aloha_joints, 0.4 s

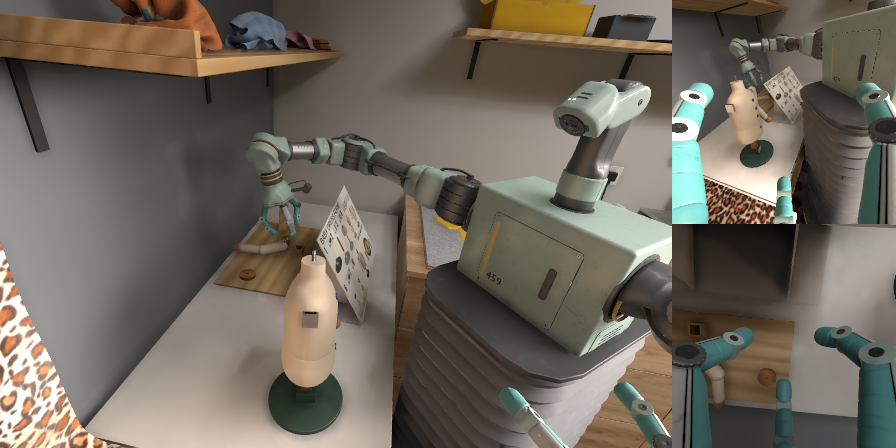R joints 101 83 -96 88 -132 139 107, 342 -550 237, -24 13 -96, 87 47 -15, 69, tips 0 -42 146, 37 21 147, -37 21 147. L joints 37 56 -12 107 -61 102 -156, 353 214 405, -28 -96 -7, -90 23 37, 142, tips 0 82 147, 71 -41 147, -71 -41 147. Torso joints 324. Base. Camera 670 281 731, -45 -76 -47, -88 47 8
[0.639, 0.980, -0.213, 1.867, -1.066, 1.780, -2.715, 1.00, 0.000, 0.082, 0.147, 0.071, -0.041, 0.147, -0.071, -0.041, 0.147, 1.763, 1.441, -1.669, 1.527, -2.310, 2.418, 1.866, 0.49, 0.000, -0.042, 0.146, 0.037, 0.021, 0.147, -0.037, 0.021, 0.147, 0.324, 0.000, 0.000, 0.000]

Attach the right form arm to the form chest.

[0.639, 0.980, -0.214, 1.867, -1.066, 1.781, -2.715, 1.00, 0.000, 0.082, 0.147, 0.071, -0.041, 0.147, -0.071, -0.041, 0.147, 1.603, 1.518, -1.676, 1.323, -2.248, 2.110, 1.969, 0.49, 0.000, -0.042, 0.146, 0.038, 0.021, 0.147, -0.037, 0.021, 0.146, 0.324, 0.000, 0.000, 0.000]
